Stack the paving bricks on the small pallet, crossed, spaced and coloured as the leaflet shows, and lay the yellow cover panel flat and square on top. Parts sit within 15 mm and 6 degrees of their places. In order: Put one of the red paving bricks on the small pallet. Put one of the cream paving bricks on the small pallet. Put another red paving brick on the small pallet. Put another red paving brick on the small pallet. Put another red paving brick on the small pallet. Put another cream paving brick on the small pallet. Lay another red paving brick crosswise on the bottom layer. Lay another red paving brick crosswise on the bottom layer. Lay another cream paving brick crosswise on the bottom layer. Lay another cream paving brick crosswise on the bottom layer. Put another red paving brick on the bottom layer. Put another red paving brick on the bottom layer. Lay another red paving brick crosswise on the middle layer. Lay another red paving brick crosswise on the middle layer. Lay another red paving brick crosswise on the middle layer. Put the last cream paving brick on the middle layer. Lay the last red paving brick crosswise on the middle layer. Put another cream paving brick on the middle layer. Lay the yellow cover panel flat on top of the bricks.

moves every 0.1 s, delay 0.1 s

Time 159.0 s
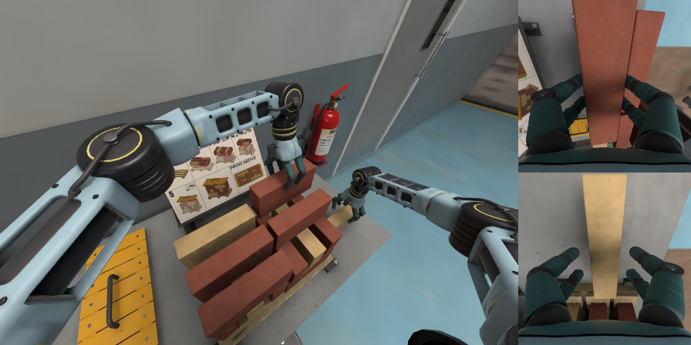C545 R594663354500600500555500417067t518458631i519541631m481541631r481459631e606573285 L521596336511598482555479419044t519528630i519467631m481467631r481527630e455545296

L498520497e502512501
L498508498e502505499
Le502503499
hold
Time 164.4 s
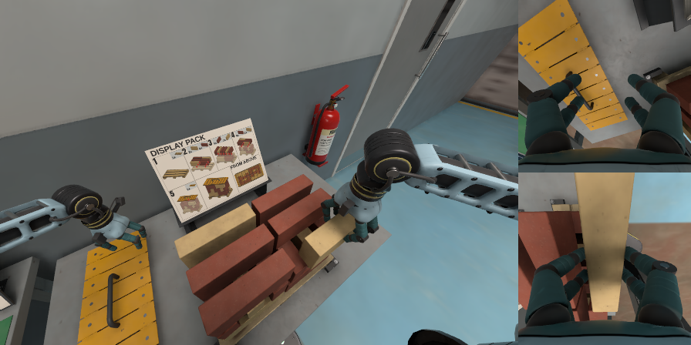C545 R549600304501600500555500417043t518471630i519530631m481530631r481471631e619553274 L390642308501600499599499514062t519539631i519461631m481461631r481539631e375555240

R475512494 L447540483501480501500
R487511497 L455543486500482501500
R495509498 L464545490501486501500
L477541494501491501500
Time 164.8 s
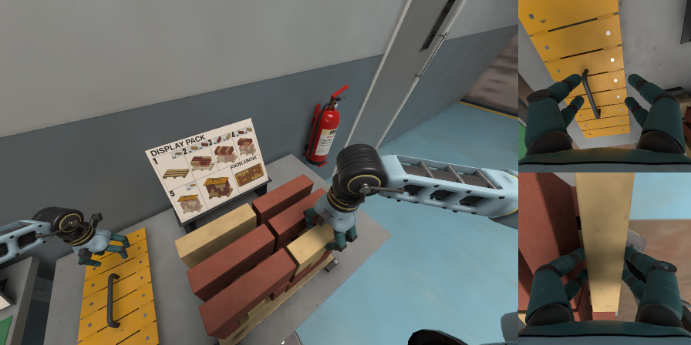C545 R543606302500600500555500417043t518471630i519530631m481530631r481471631e616554280 L374656304500600499593500536062t519539631i519461631m481461631r481539631e375558240

R500498498 L487534496
L496521498
hold
hold
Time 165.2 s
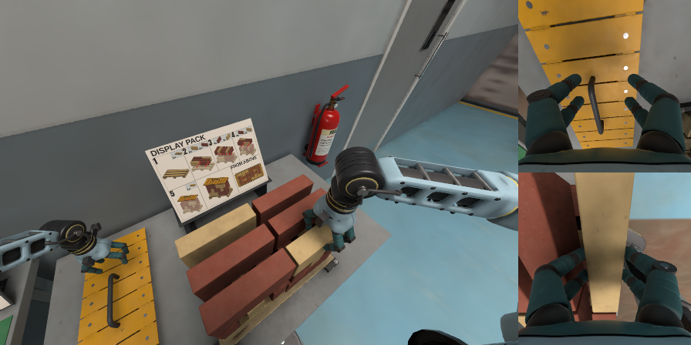C545 R543606302500600500555500417043t518471630i519530631m481530631r481471631e616554280 L370666303500600500592500539062t519539631i519461631m481461631r481539631e376560245

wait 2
L500499499
hold
R500502498t500516495i500475492m500475492r500525492 L500499499500499500500
Rt500499500i500499500m500499500r500499500
R500501498t500498500i500502500m500502500r500498500
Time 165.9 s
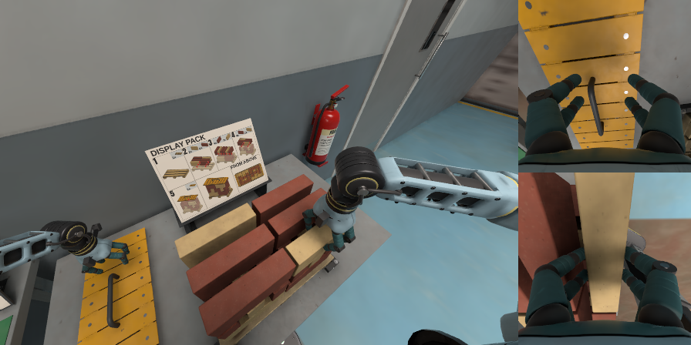C545 R543606303500600500555500417044t518470630i519530631m481530631r481470631e616555280 L370666303500600500592500539062t519539631i519461631m481461631r481539631e376560245

R500500499t500496500i500504500m500504500r500496500
R500494499t500491500i500510500m500510500r500491500
R500484499t500490500i500511500m500511500r500490500
R503477501t500493500i500507500m500507500r500493500
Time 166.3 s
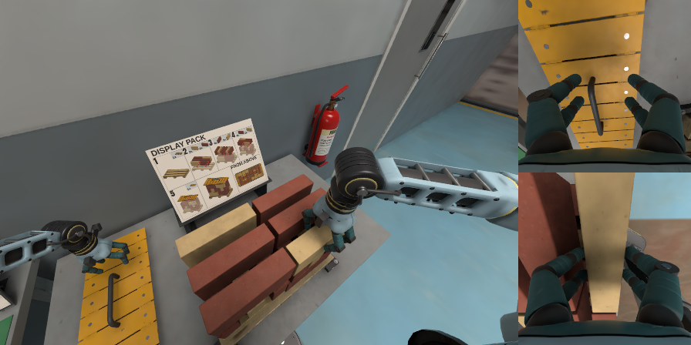C545 R543605303500600500555500417058t518463630i519537631m481537631r481464631e616554280 L371666303500600500592500540062t519539631i519461631m481461631r481539631e376560246

R508476505i500502500
R515479513t500500501
R523485520
R526491523
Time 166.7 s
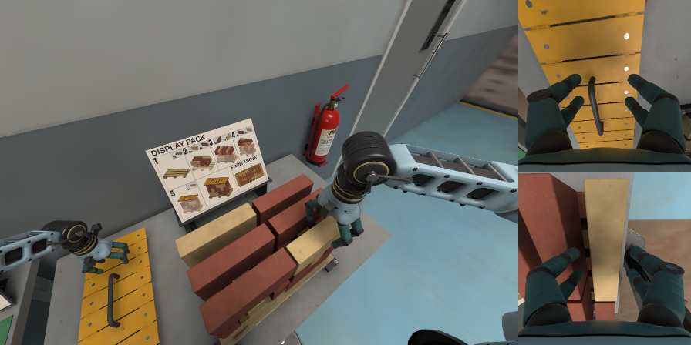C545 R545598305500600500555500417067t518458631i519541631m481541631r481459631e617552279 L371666303500600500592500540062t519539631i519461631m481461631r481539631e376560246

R525496522
R519499516
hold
hold
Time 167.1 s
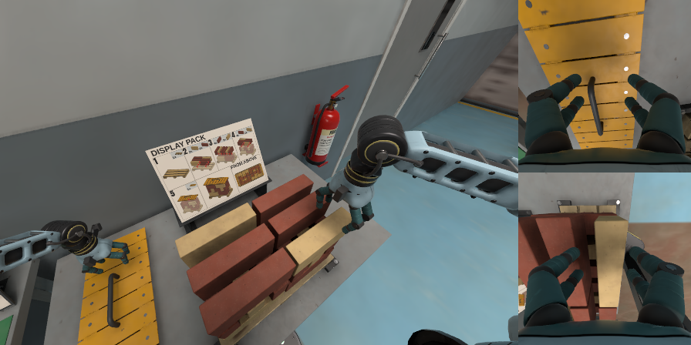C545 R553596313500600500555500417066t518459631i519541631m481541631r481459631e619552275 L370666303500600500592500540062t519539631i519461631m481461631r481539631e376560245

hold
hold
B499499501
B495492511
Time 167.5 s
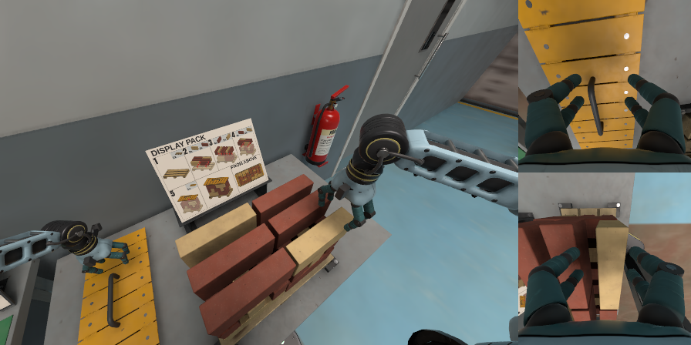C545 R554596313500600500555500417066t518459631i519541631m481541631r481459631e619552275 L371666303500600500592500540062t519539631i519461631m481461631r481539631e376560245

B487479526
B481469539
B479467542
B484474533
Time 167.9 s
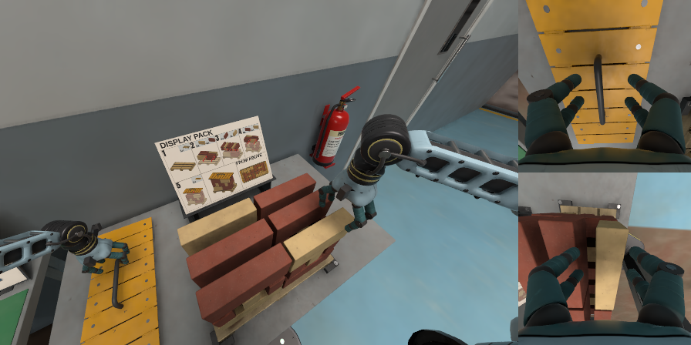C545 R554596313500600500555500417066t518459631i519541631m481541631r481459631e620552275 L371665303500600500592500540062t519539631i519461631m481461631r481539631e376560245

B492488516
hold
hold
hold
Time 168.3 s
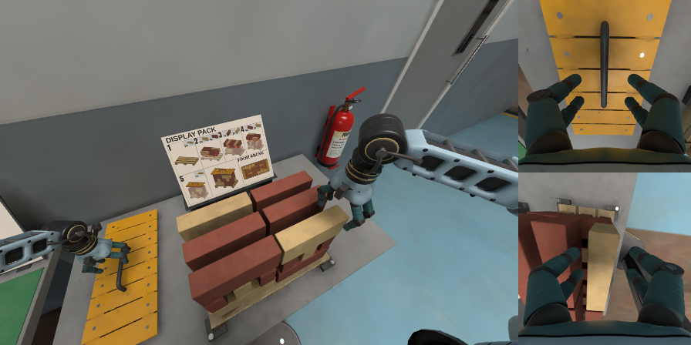C545 R553596313500600500555500417066t518459631i519541631m481541631r481459631e619552275 L370666303500600500592500540062t519539631i519461631m481461631r481539631e377560245

hold
hold
hold
hold
